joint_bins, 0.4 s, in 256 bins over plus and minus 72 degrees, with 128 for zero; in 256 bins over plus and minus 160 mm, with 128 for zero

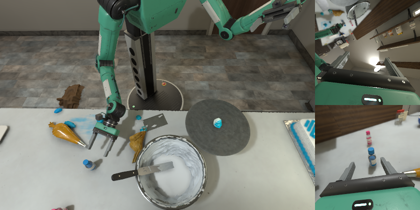R joints -21 11 30 110 -39 -50 -117, 368 -670 88, 38 -87 -33, -92 -40 0, 80. L joints 42 14 -7 102 96 -84 -75, 599 80 480, 5 -99 -12, 79 -3 62, 110. Torso joints 745. Camera 758 -627 843, -42 36 -83, 68 73 -3

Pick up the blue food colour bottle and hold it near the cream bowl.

130 126 130 124 126 127 130 185 128 128 128 128 128 128 128 255 128
